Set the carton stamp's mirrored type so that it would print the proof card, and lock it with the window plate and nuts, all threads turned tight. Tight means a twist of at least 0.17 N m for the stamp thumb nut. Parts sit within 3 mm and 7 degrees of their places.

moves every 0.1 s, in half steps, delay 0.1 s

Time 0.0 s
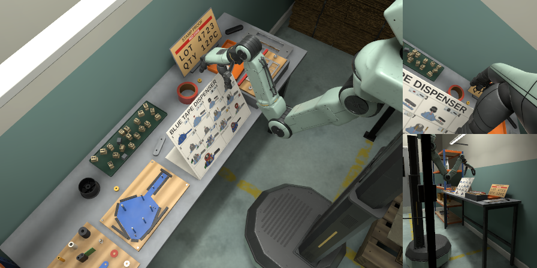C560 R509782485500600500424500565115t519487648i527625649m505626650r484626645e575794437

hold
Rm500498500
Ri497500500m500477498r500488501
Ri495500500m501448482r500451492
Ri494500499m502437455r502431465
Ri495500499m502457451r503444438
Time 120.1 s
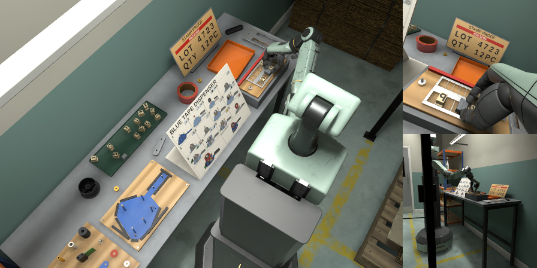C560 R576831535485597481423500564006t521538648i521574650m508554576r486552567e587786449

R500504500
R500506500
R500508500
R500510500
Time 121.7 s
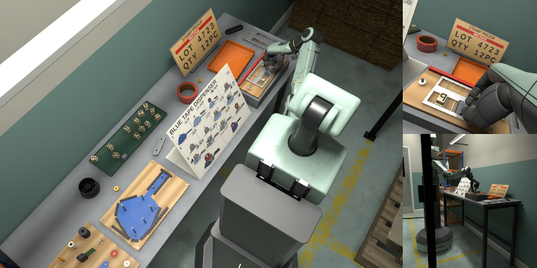C560 R576831535485597482423500564000t520543647i522568648m508554576r486552567e587787448

hold
hold
R500480500t501507498i501494499
R502460500502500498500
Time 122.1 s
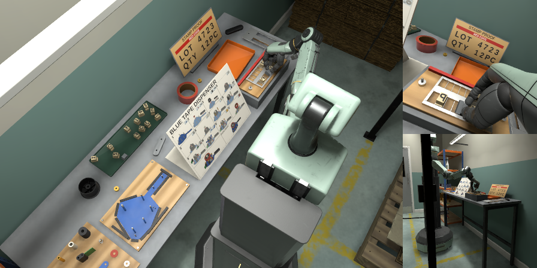C560 R575830535485597482423500564000t520543647i522568648m508554576r486552567e587786448

R510462505509500493500
R519478510516500486500t501506499i501495499
R525488515522500480500t501504499i500498499
R525494515522500480500t501502500i500499500m500500501r500499501
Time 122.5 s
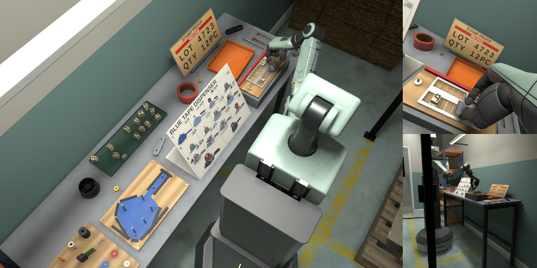C560 R578823537490599489423500564000t520543648i522568649m508554576r486552567e587787448

R517498508513500487500t501501500i499500500m500500503r501499503
R506500503t501500500i499501500m500499505r501498504
Rm500499505r500499504
Rt499500500m500499505r500499504
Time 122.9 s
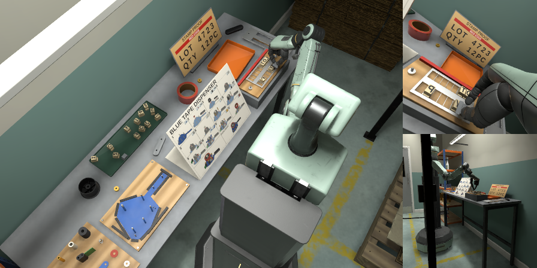C560 R582823540500600500423500564000t520543648i522569650m508553580r487550571e586791446

Rt499497501i500503501m500500507r500498508
Rm499500506r500499506
Rm499500505r500500505
Rr500500502
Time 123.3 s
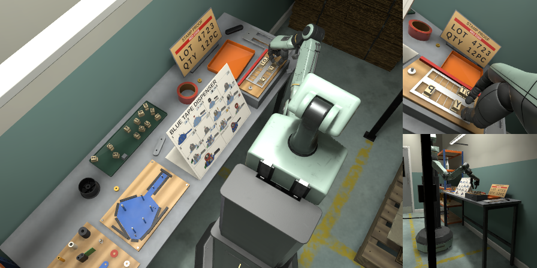C560 R582823540500600500423500564002t520541649i522572650m508552588r487548578e586791446

hold
hold
hold
hold
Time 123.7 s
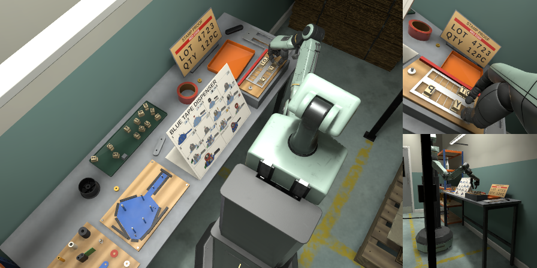C560 R582823540500600500423500564003t519540649i522572650m508552589r487548580e586791446

hold
hold
R508500479500506500500t500498500i499502500
R517498453500514500500t500495500i499505500
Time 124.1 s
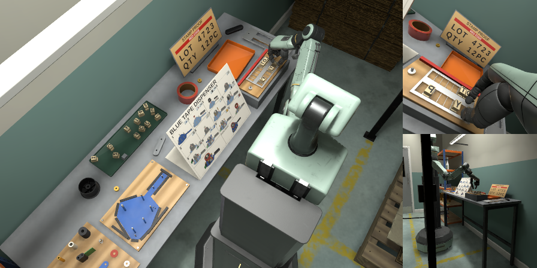C560 R582823539500600500423500564003t519540649i522572650m508552589r487548580e586791446

R525498434500520500500t500492500i499508500
R530498423500524500500t500490500i499510500
R533500417500526500500
R536500409498528500500
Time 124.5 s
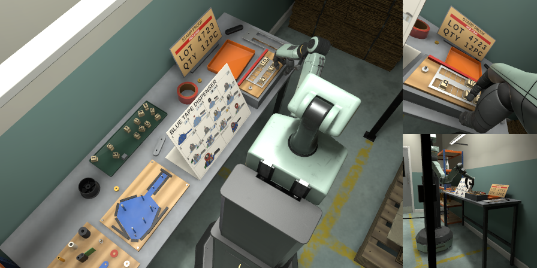C560 R588822524500600501435500576017t519531649i520582650m508552589r487548580e586803434

R536500401498530500500
R539502391498534500500
R542508388498534502500
R541532394498534502500
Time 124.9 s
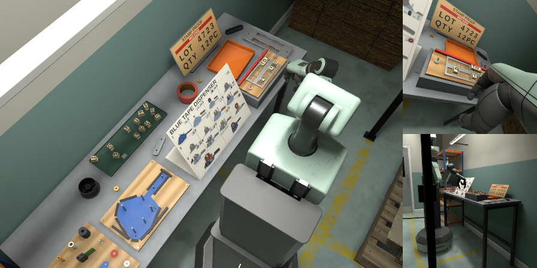C560 R595822505500600501452499588021t519528649i520584650m508552589r487548580e586816417

R536562407496534500500
R525590432496528500500
R516610457498522500500
R508620477498516500500
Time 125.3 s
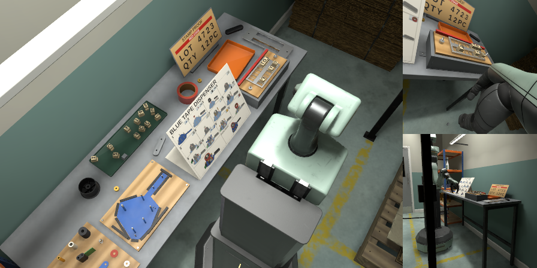C560 R603835485500600501475499597021t519528649i520584650m508552589r487548580e580827396

R503622490498512498500
R502624496500510498500
R500624498500508498500
R500622500500508498500
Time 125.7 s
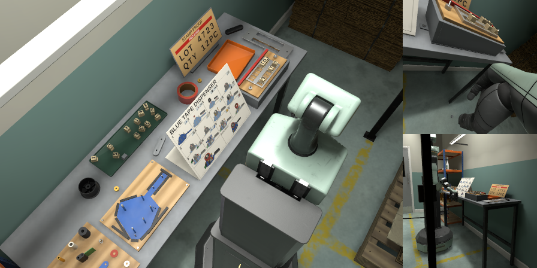C560 R604865482499600499485500599021t519528649i520584650m508552589r487548580e573831383

R500618500502508498500
R500596500502508500500
R500570500502506498500
R500536500
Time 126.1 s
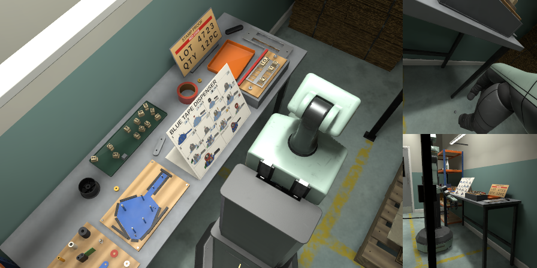C560 R605888482499600499491501600021t519528649i520584650m508552589r487548580e570832378

R498512500
hold
hold
hold
B504500500
